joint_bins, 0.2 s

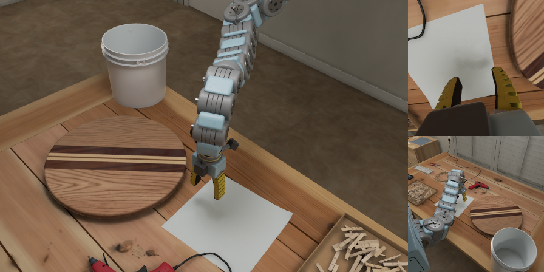R joints 85 22 -27 8 -21 -35 22, 562 -472 82, 0 0 -100, -88 -48 0, 65. Torso joints 294. Base. Camera 1261 -826 979, -68 32 -66, 40 92 4

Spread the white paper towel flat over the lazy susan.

131 129 127 124 132 132 132 179 126 128 128 128
